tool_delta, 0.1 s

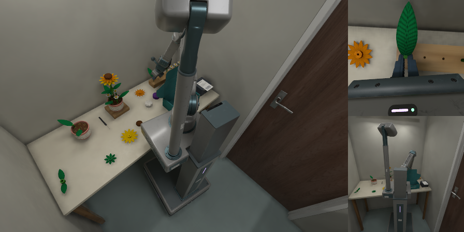R -85 940 1091, -33 91 26, 61 0 79, 6. Base. Camera 1019, 6 79 61, 100 -8 0

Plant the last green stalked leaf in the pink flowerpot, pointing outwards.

R508499483500500500498 B500500500
